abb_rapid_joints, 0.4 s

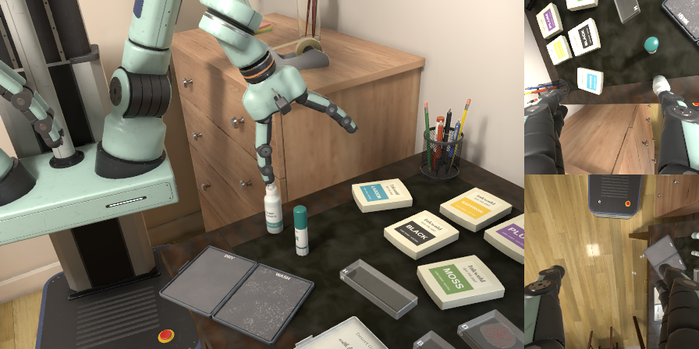R joints -34 30 4 70 -55 113 -88, 531 1 340, 0 0 -100, 0 100 0, 152, tips 0 -92 177, 15 90 178, -15 90 178. L joints 20 4 9 117 -72 73 85, 441 496 171, 0 42 -91, -1 -91 -42, 152, tips 0 91 177, 15 -91 178, -15 -91 178. Torso joints 354. Camera 1187 211 589, -83 22 -51, 30 95 -9
T_ROB_R: MoveAbsJ [-34.4,30.0,3.9,70.2,-54.7,113.0,-87.9], vmax, fine, tool0;
T_ROB_R: g_MoveTo 152.3;
T_ROB_R: Set_thumb [0.0,-91.7,176.7];
T_ROB_R: Set_index [15.2,90.1,178.2];
T_ROB_R: Set_middle [-15.2,90.1,178.2];
T_ROB_L: MoveAbsJ [20.1,3.7,9.4,116.8,-72.4,73.0,85.5], vmax, fine, tool0;
T_ROB_L: g_MoveTo 152.3;
T_ROB_L: Set_thumb [0.0,91.4,177.1];
T_ROB_L: Set_index [15.2,-90.6,178.0];
T_ROB_L: Set_middle [-15.2,-90.6,178.0];
Set_torso [353.7];

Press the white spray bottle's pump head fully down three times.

T_ROB_R: MoveAbsJ [-34.5,30.3,3.8,69.6,-55.0,113.5,-88.2], vmax, fine, tool0;
T_ROB_L: MoveAbsJ [19.5,5.1,9.4,118.5,-77.0,73.3,90.1], vmax, fine, tool0;
T_ROB_L: Set_thumb [0.0,92.0,176.6];
Set_torso [352.5];
